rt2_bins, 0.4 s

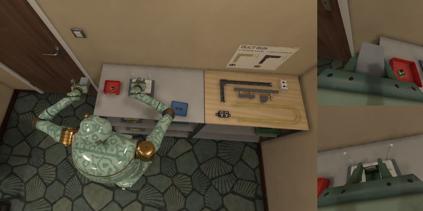R 648 -63 100, 83 5 -56, 11 -99 8, 43. L 527 367 133, 81 10 -58, 12 -99 0, 59. Base. Camera -16 -333 1457, 33 6 -94, 18 -98 0

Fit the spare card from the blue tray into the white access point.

0 128 128 124 128 128 128 178 128 128 128 128 128 128 142 128 128 128
